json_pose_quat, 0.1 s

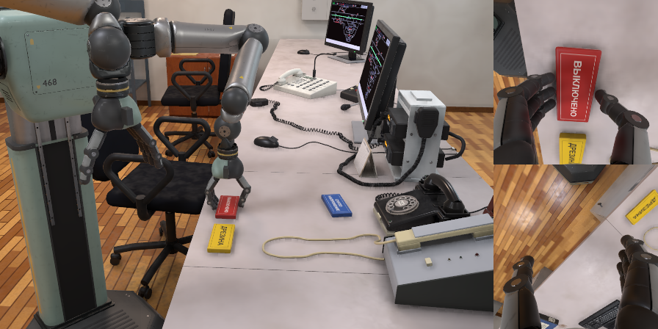R 534 -77 299, 0 0 -100, 0 100 0, 126, tips 0 -75 145, 23 74 147, 0 74 147, -23 74 147. L 367 334 24, -1 1 -100, 71 70 -1, 60, tips 0 39 145, 23 -39 147, 0 -39 146, -23 -39 146. Camera 1369 -477 666, -69 61 -38, 66 75 0
{"right": {"position": [0.534, -0.077, 0.299], "rotation": [0.001, 0.000, -1.000, 0.002], "gripper": 0.126, "thumb": [0.000, -0.075, 0.145], "index": [0.023, 0.074, 0.147], "middle": [0.000, 0.074, 0.147], "ring": [-0.023, 0.074, 0.147]}, "left": {"position": [0.367, 0.334, 0.024], "rotation": [0.007, -0.388, -0.922, 0.000], "gripper": 0.060, "thumb": [0.000, 0.039, 0.145], "index": [0.023, -0.039, 0.147], "middle": [0.000, -0.039, 0.146], "ring": [-0.023, -0.039, 0.146]}}

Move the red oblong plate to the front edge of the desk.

{"right": {"position": [0.533, -0.077, 0.299], "rotation": [0.001, 0.000, -1.000, 0.001]}, "left": {"position": [0.369, 0.344, 0.054], "rotation": [0.006, -0.387, -0.922, -0.004], "gripper": 0.074, "thumb": [0.000, 0.046, 0.145], "index": [0.023, -0.045, 0.147], "middle": [0.000, -0.045, 0.146], "ring": [-0.023, -0.045, 0.146]}}
